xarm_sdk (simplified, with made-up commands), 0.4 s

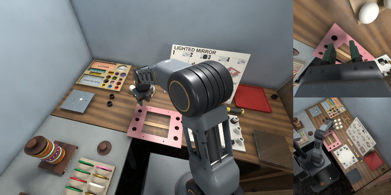R 431 282 878, -1 0 -100, 77 -64 0, 39. Base. Head 11 52. Camera 13 181 1463, 60 12 -79, 19 -98 0
arm.set_servo_cartesian([430.5, 281.9, 878.5, -179.8, 0.5, 49.9])
arm.set_gripper_position(356)
base.move(0.0, 0.0, 0.0)
head.move(11.2, 52.4)

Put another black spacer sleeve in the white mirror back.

arm.set_servo_cartesian([427.4, 407.3, 871.9, -179.7, 0.2, 41.5])
